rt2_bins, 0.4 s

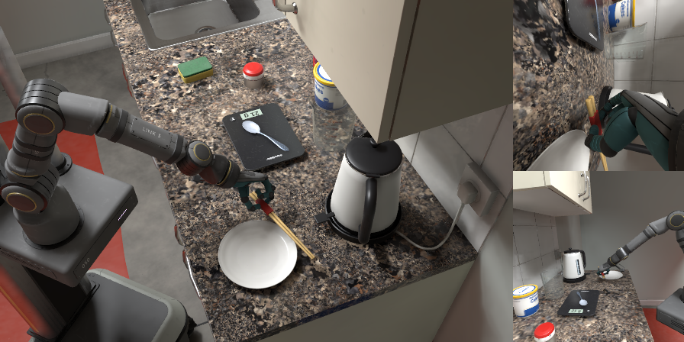R 544 209 55, 53 -28 -80, 47 88 1, 6, tips 15 25 90, 15 51 92, 5 37 55. Camera 873 -454 1055, -30 58 -76, 91 42 -4

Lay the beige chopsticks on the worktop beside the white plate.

0 90 119 129 126 125 180 255 128 130 127 129 125 126 128 128 127
